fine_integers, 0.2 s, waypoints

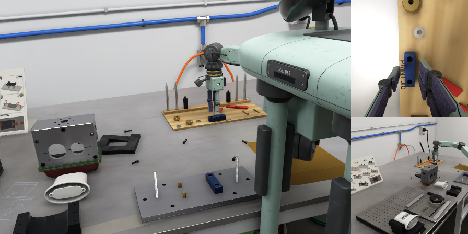R 739 40 62, 0 0 -100, 100 1 0, 34. Base. Camera -477 496 516, 91 -21 -35, -25 -97 -6
73860,3958,6163,22136,22282,2,3371,0,0,0

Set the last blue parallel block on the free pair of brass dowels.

73941,4015,4763,22106,22279,15,3372,3,1,2
